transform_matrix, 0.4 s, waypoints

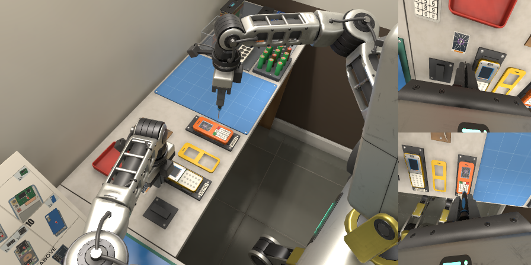R 478 -181 167, 0 0 -100, 53 -85 0, 16. L 481 72 37, -1 1 -100, 20 -98 -1, 4. Base. Camera 160 307 759, 38 -48 -79, -76 -65 3
right matrix: 0.850 0.527 0.001 0.478 0.527 -0.850 -0.001 -0.181 0.001 0.001 -1.000 0.167; gripper: 0.016
left matrix: 0.980 0.197 -0.011 0.481 0.197 -0.980 0.011 0.072 -0.008 -0.013 -1.000 0.037; gripper: 0.004
base: 0.000 0.000 0.000

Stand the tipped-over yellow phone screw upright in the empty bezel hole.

right matrix: 0.850 0.526 0.001 0.478 0.526 -0.850 -0.001 -0.181 0.001 0.001 -1.000 0.167; gripper: 0.000
left matrix: 0.981 0.192 -0.008 0.481 0.192 -0.981 0.010 0.072 -0.006 -0.011 -1.000 0.014; gripper: 0.006
